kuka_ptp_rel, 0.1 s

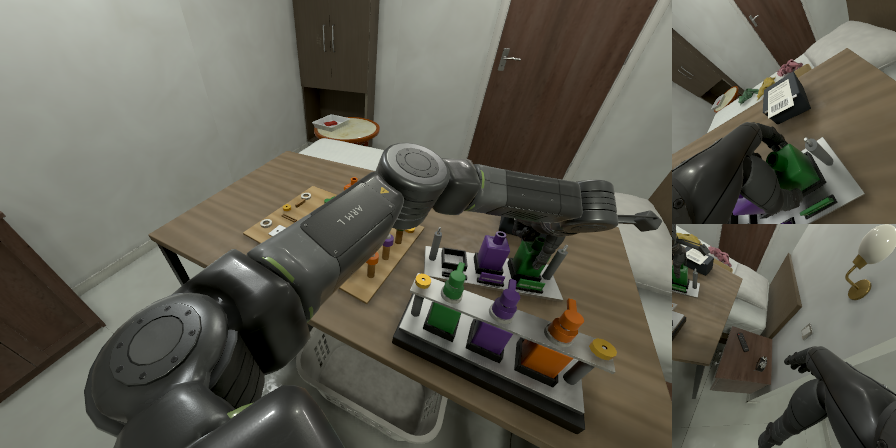R joints 14 119 16 121 107 -67 38, 365 -336 1190, 0 0 -100, 100 0 0, 96, tips 15 -12 123, 21 106 124, 4 106 125, -13 107 122, -28 104 102. L joints 96 16 -108 55 65 -70 85, 687 186 935, 2 -1 -100, -79 -62 -1, 60, tips 15 -10 124, 24 -85 125, 6 -85 125, -10 -40 61, -22 -40 55. Torso joints 294. Base. Head 54 37. Camera 63 69 1397, 44 65 -62, 81 -59 -3

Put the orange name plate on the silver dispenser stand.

L: GRIP(57.6)
L: SET_index({index_x -0.1, index_y 1.1, index_z -0.5})
L: SET_little({little_x 0.1, little_y -0.1, little_z 1.1})
